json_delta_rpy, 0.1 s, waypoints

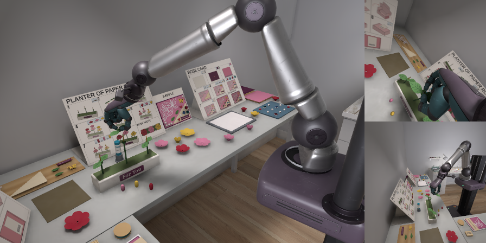R 621 231 226, 0 0 -100, 96 27 0, 5, tips 18 30 107, 19 56 109, 7 44 67, -10 41 59, -21 41 53. Base. Camera -45 720 645, 56 -71 -44, -79 -61 -2

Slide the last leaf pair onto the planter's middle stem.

{"arm": {"position": {"x": 32.2, "y": -33.5, "z": -2.3}, "rotation": {"roll": 0.3, "pitch": -0.3, "yaw": 9.6}, "grip": 0.00, "thumb": {"thumb_x": -0.4, "thumb_y": 1.2, "thumb_z": -1.9}, "index": {"index_x": -0.2, "index_y": -3.8, "index_z": -2.5}, "middle": {"middle_x": 0.0, "middle_y": -0.5, "middle_z": 0.4}, "ring": {"ring_x": -0.2, "ring_y": -0.3, "ring_z": 0.5}, "little": {"little_x": 0.4, "little_y": -0.4, "little_z": 0.5}}}
